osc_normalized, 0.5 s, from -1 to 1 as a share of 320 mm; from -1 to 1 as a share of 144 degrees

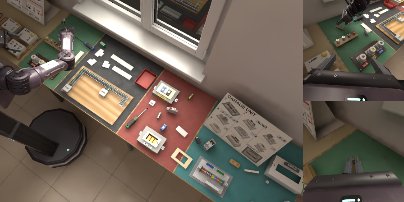R 712 -3 46, 62 44 -66, 58 -81 0, 8. L 420 184 171, 41 -58 -71, -82 -57 0, 110. Base. Camera -200 -992 1508, 36 12 -92, 33 -94 1

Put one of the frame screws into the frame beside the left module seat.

[0.000, -0.001, 0.036, 0.000, 0.000, 0.000, 0.90, 0.000, 0.000, 0.000, 0.000, 0.000, 0.000, -1.00, 0.000, 0.000, 0.000]
